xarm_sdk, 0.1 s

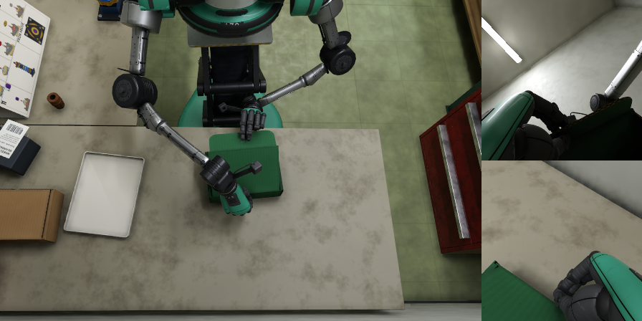R 579 20 62, -36 30 -88, 93 20 -31, 0, tips 17 52 120, 18 58 127, 7 48 125, -10 43 56, -22 42 51. L 423 21 145, 98 -16 13, 13 -2 -99, 0, tips 16 -48 121, 24 -60 125, 6 -61 124, -10 -42 57, -22 -41 52. Base. Camera 830 -54 1111, -33 5 -94, 7 100 3
right.set_servo_cartesian([579.1, 19.9, 61.7, -160.4, -20.4, 94.8])
right.set_gripper_position(0)
right.move_thumb(16.7, 52.0, 119.8)
right.move_index(17.8, 58.0, 126.9)
right.move_middle(6.6, 48.1, 124.7)
right.move_ring(-9.9, 42.7, 56.1)
right.move_little(-21.9, 41.9, 50.9)
left.set_servo_cartesian([423.2, 21.1, 145.2, -82.6, -0.1, -99.2])
left.set_gripper_position(0)
left.move_thumb(15.8, -47.5, 121.5)
left.move_index(24.1, -59.7, 124.7)
left.move_middle(6.2, -60.8, 123.5)
left.move_ring(-9.6, -41.6, 57.0)
left.move_little(-21.6, -41.0, 51.7)
base.move(0.0, 0.0, 0.0)

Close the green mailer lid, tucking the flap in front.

right.set_servo_cartesian([565.1, 20.4, 60.3, -159.9, -20.4, 94.8])
right.move_thumb(17.2, 63.0, 113.3)
right.move_index(21.3, 41.9, 120.4)
right.move_middle(4.2, 39.1, 119.2)
right.move_ring(-9.9, 43.7, 54.1)
right.move_little(-21.9, 42.9, 49.0)
left.set_servo_cartesian([417.9, 20.9, 147.1, -81.7, 0.1, -99.1])
left.move_thumb(19.5, -71.2, 108.1)
left.move_index(21.4, -44.3, 118.8)
left.move_middle(5.5, -48.5, 118.3)
left.move_ring(-10.7, -42.5, 56.1)
left.move_little(-21.3, -40.8, 51.8)
base.move(-0.2, 0.0, 0.0)
